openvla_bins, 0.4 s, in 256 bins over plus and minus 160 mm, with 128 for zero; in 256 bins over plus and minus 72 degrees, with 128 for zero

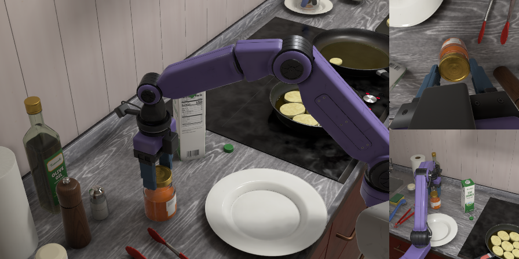R -79 94 1127, 1 80 60, -44 55 -71, 59. Camera 1783, -1 -80 -60

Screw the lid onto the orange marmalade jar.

128 131 130 128 128 128 134
